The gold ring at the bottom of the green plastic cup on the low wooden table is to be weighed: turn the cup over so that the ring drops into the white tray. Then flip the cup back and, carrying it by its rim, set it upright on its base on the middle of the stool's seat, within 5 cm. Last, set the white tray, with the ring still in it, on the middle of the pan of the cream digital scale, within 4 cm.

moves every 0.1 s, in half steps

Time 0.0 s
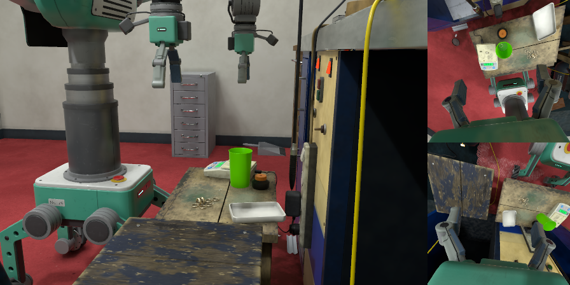C513 R478517445500600500516500599116e458380450 L524522526500600500484500401116e511428601

R499496503500500500495 L499498503
R501500508501498497500 L496496508
R507506519502494495486 L493492515
R514518538503488490500 L486488531
R523530557505482483490 L477486547
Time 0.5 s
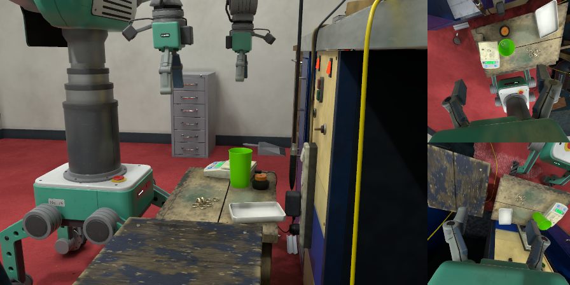C513 R480520450505600502510497600098e460382450 L522520531500600500484500401116e511426604

R530538574507476478500 L472482562
R535544583509474478489 L467478572
R536546587510472475500 L464478575
R537546589509470473489 L464478575
R537546589512472474500 L465478577
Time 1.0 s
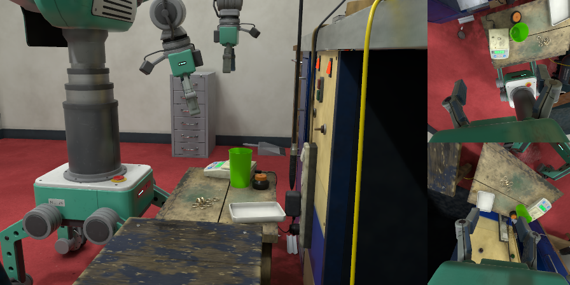C513 R490533473524596514483490598070e472395453 L513515550500600500484500401116e508419621

R539546588512472474490 L465480577
R538546586509472473500 L464478575
R536546587509470473489 L466478575
R537546589510470475500 L464478575
R536546587510472475489 L464478575
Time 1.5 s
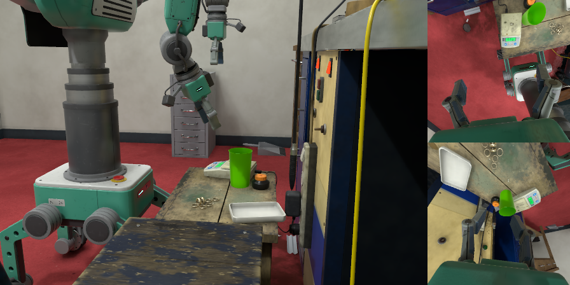C513 R499545494538588529458489590049e484415460 L505511568500600499484500401116e500413642

R536546587511472472500 L466480570
R536548585511470472491 L470482562
R534546581510472475500 L477484547
R532540575509474478497 L484488532
R526530559506480483500 L490492514
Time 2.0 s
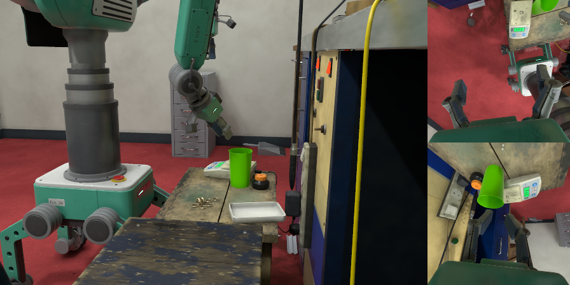C513 R510559518547574548433494574026e490436468 L498507584500600499484499401116e491412658

R518520538506486487500 L495496504
R510510520504492492500
hold
hold
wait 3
R497496499 L497494499
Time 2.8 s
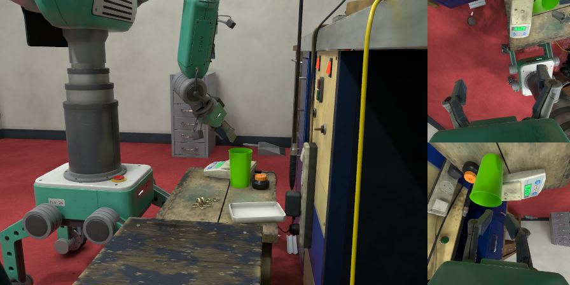C513 R512561522548571552429496571026e490441470 L497507584500600500484500401116e491412658

R497494497
hold
hold
R500500500 L499496498
R504508505
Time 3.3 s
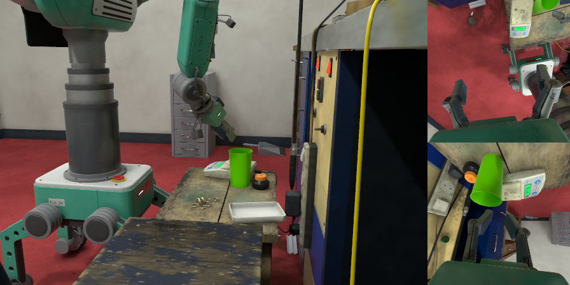C513 R512561522548571552429496571026e490441470 L497506584500600500484500401116e491412658

R509516512
R513528519
R516538520
R513542517
R509538512
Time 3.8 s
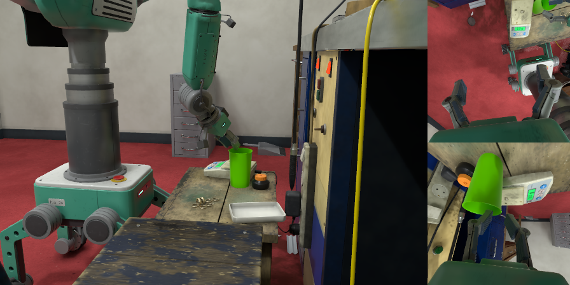C513 R515570526548571552429496571026e490450473 L498506584500600500484500401116e491412658

R504526505
R503514501
R500506500
hold
hold
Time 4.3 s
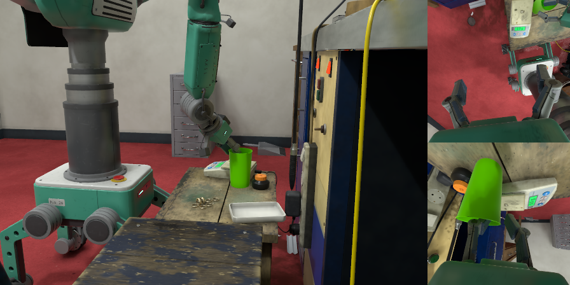C513 R516574527548571552429496571026e490455474 L497506584500600500484500401116e491412658

R500496500500500500474
hold
hold
hold
hold
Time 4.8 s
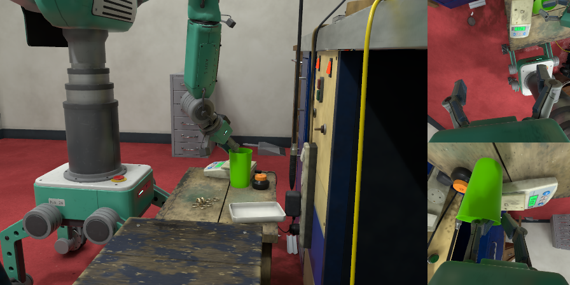C513 R516574527548571552429496571005e490455474 L497506584500600500484500401116e491412658

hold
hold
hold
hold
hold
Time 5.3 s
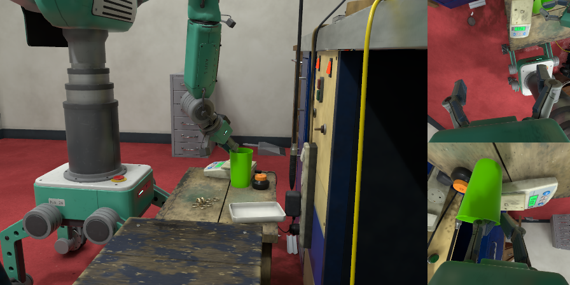C513 R516574527548571552429496571005e490455474 L497506584500600500484500401116e491412658

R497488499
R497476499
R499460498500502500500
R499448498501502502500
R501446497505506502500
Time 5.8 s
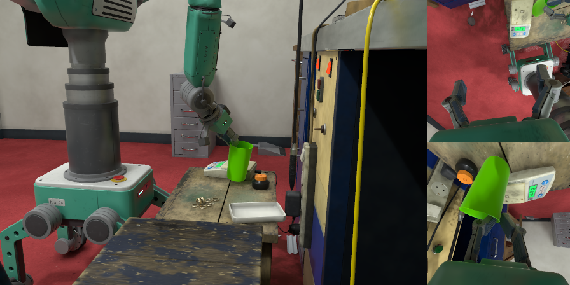C513 R516567527548571551430495571007e490447474 L497506584500600500484500401116e491412658

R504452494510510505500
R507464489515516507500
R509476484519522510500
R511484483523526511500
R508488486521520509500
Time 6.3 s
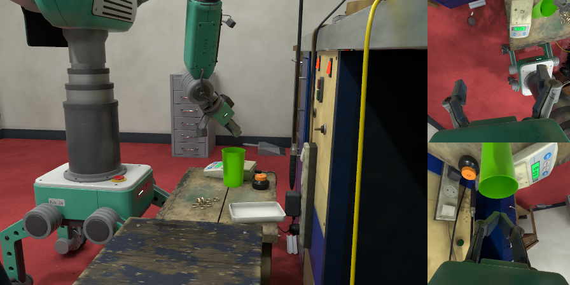C513 R519559524552567553446477581000e490444463 L497506584500600500484500401116e491412658

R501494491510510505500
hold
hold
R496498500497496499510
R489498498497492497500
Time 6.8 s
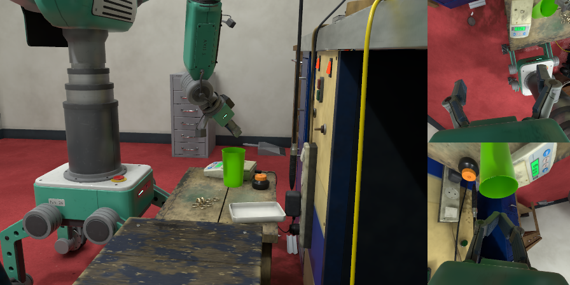C513 R519559523552566554447475581000e490445460 L497506584500600500484500401116e491412658

R480498497493484494500
R473500495489478493517
R468502495486474492500
R464502496486470490508
R466502495486472490500
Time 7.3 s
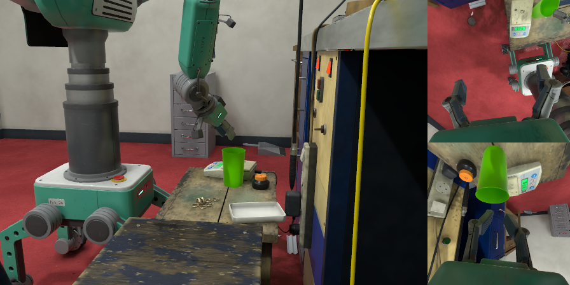C513 R511560522544569557428489569023e490442463 L497506584500600500484500401116e491412658

R473500495488476492500
R478500498492482495503
R484500497494488496500
hold
hold
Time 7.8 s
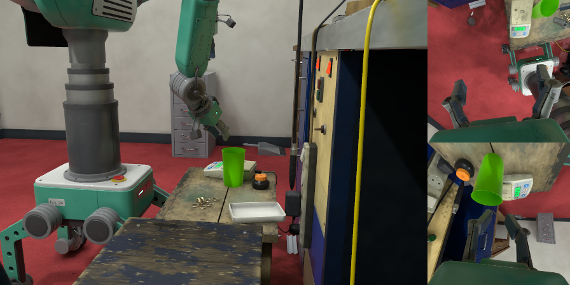C513 R507560521540571558420496560026e490441466 L497506584500600500484500401116e491412658

hold
R502506506
R505518513
R506534521
R509544524500498500500
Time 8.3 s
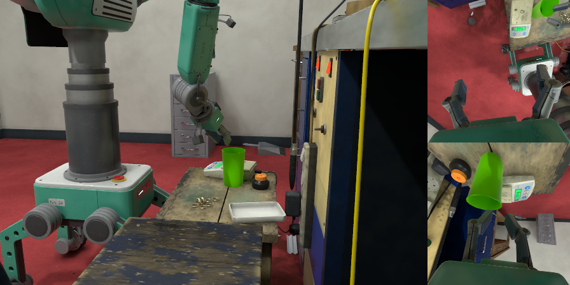C513 R508566525540571558420495560026e491445468 L497506584500600500484500401116e491412658

R508546521
R505540513
R503528508
R501516504
R500506500
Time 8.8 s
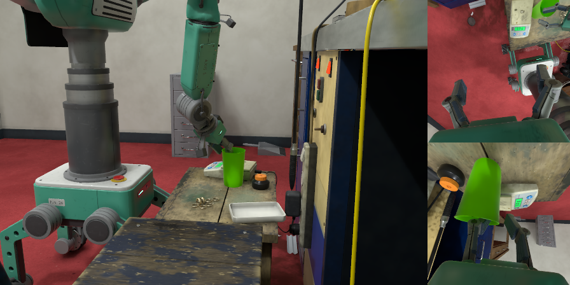C513 R510575528540571559420496559026e490455471 L497506584500600500484500401116e491412658

hold
hold
R500496500500500500474
hold
hold
hold
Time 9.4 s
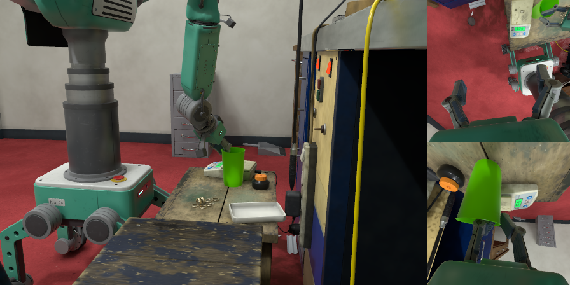C513 R510575528539571559420496560005e490455471 L497506584500600500484500401116e491412658

hold
hold
R497498499
hold
hold
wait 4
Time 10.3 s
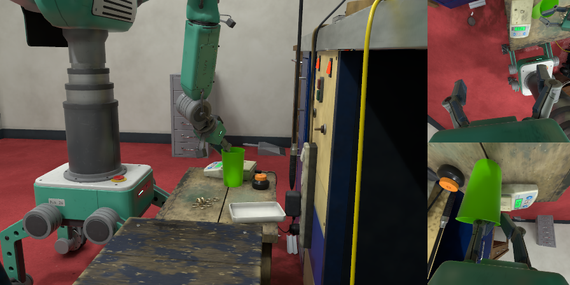C513 R510575528540571559420496559005e490455471 L497506584500600500484500401116e491412658

R497490499
R497478499
R500460500500502500500
R500448500501502502500
R501446497504506505500
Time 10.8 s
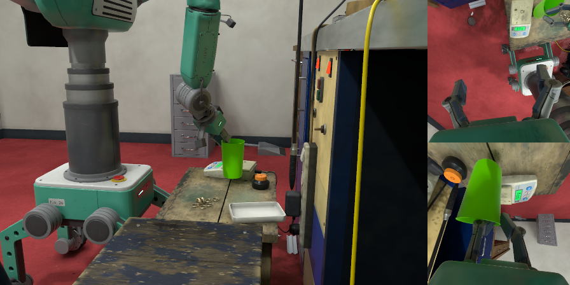C513 R509566528539571558421494561005e491448471 L497506584500600500484500401116e491412658

R504452494509510507500
R507464489516516509500
R510474486519522510500
R511484483521526511500
R513486482522526513500
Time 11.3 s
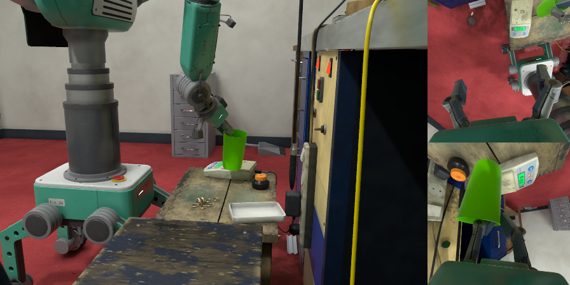C513 R512559525544566561435477572005e490445460 L497506584500600500484500401116e491412658

R513488482524526512500
R513490482523526511500
R512492481524526512500
R514492480522526513500
R516494479522526513500
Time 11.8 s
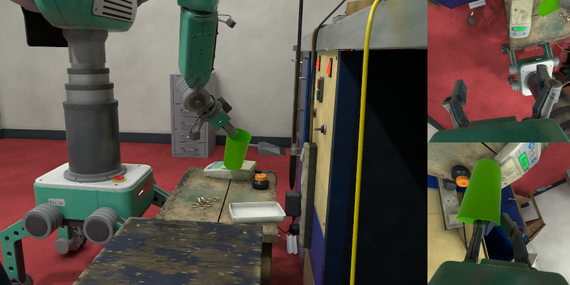C513 R516558520552559562458454578005e488451445 L497506584500600500484500401116e490412658

R516494479523528511500
R515496477523528511500
R515498477522526513500
R515498477522526513500
R512498476522526513500
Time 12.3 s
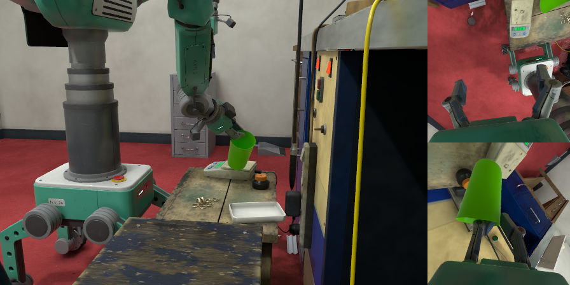C513 R521558514560553560484435574005e484459434 L497506584500600500484500401116e490412658

R514500475524526512500
R516502475524526512500
R516504473522528513500
R516504473521528511500
R516504473523526511500
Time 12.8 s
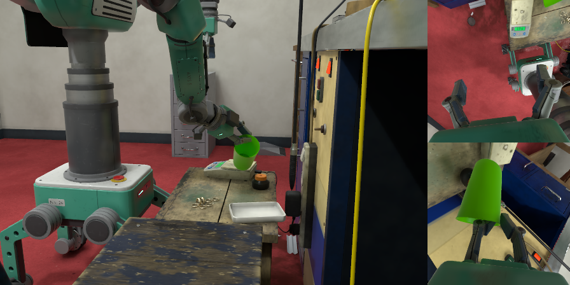C513 R525559507569549554510420559005e478467425 L497506584500600500484500401116e490412658

R516506473524526512500
R515508471522526513500
R515508471522526513500
R515508471522526513500
R514508469522528513500
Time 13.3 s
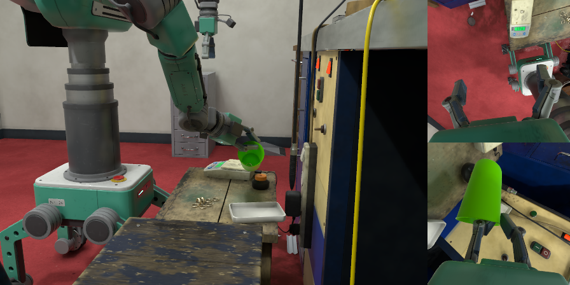C513 R530562499575547546533413536005e473474419 L497506584500600500484500401116e490412658

R514508469521528511500
R514510469521526511500
R514512469524526512500
R514512469524526512500
R512512468522526513500
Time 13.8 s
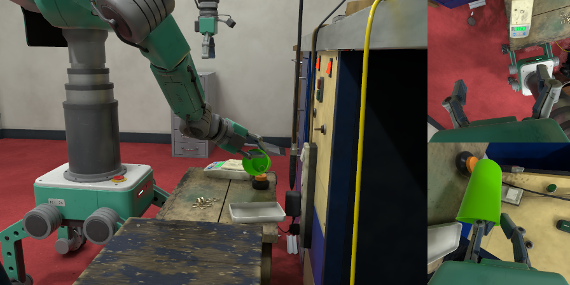C513 R534566491580548537549413507005e468480416 L497506584500600500484500401116e490412658

R513512465522528513500
R512512468522528513500
R512512468522526513500
R511512466522526513500
R509512467521526511500
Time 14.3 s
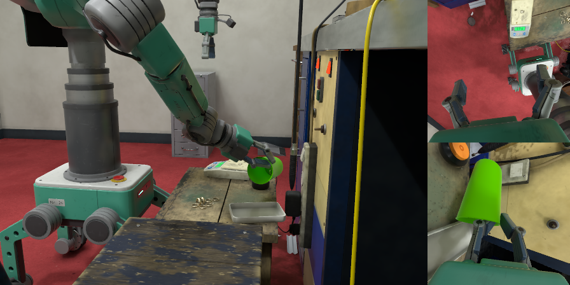C513 R538570482581552527557422476005e464484413 L497506584500600500484500401116e490412658

R510514469521528511500
R512512468522528513500e485518495
R509510467524526512500e485516493
R506510466524526512500e487510494
R507510467522526513500e490508495
